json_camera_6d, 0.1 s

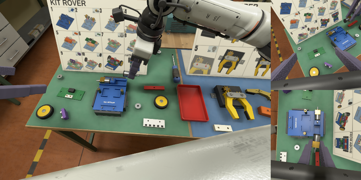R -11 -66 471, -26 50 82, 18 -81 55, 23. L -315 -30 354, 32 -8 95, 88 39 -26, 128. Base. Head -11 56. Camera 470, 0 -56 -83
{"right": {"position": [-0.011, -0.066, 0.471], "rotation": [-0.947, -0.298, -0.121, 0.185, -0.812, 0.554], "gripper": 0.023}, "left": {"position": [-0.315, -0.030, 0.354], "rotation": [0.352, -0.916, -0.191, 0.881, 0.393, -0.264], "gripper": 0.128}, "base": [0.000, 0.000, 0.000], "head": [-0.200, 0.977]}

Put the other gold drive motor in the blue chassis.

{"right": {"position": [-0.046, -0.063, 0.489], "rotation": [-0.958, -0.220, -0.184, 0.083, -0.827, 0.556], "gripper": 0.000}, "left": {"position": [-0.315, -0.030, 0.354], "rotation": [0.352, -0.916, -0.192, 0.880, 0.394, -0.265], "gripper": 0.128}, "base": [0.000, 0.000, 0.000], "head": [-0.200, 0.977]}
